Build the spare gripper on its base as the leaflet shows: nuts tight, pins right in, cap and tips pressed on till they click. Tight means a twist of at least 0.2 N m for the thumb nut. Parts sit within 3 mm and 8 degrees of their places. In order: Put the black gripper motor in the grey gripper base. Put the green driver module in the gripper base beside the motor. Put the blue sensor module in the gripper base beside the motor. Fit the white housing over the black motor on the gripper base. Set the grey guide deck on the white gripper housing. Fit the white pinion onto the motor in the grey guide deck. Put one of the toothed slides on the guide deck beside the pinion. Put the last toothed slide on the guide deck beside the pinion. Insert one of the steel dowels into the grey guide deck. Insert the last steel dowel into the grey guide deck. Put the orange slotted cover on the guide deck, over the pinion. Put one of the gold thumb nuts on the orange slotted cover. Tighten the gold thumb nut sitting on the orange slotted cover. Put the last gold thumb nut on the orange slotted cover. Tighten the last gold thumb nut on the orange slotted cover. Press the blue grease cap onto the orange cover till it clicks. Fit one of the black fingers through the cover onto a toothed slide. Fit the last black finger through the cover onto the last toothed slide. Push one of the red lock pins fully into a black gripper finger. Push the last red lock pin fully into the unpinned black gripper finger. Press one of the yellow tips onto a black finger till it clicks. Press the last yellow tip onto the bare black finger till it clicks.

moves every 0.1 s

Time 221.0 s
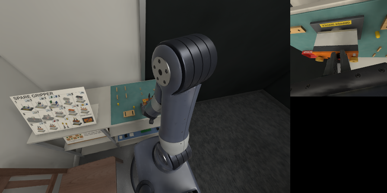C552 R512654350504573568406526477010e523530292 E487552

R502502504
R502502503
hold
hold
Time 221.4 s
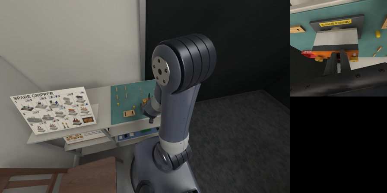C552 R511654351504574568406526477010e523530293 E487552

R502502500
R502502499500499501510
R503502499500499501508
R503502500
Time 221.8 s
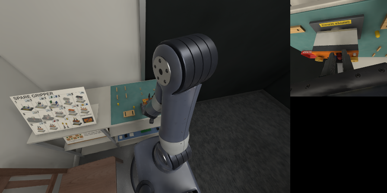C552 R512654351503574568406526476019e523530292 E487552

hold
R502501499
R501495494
R502488489500502501507
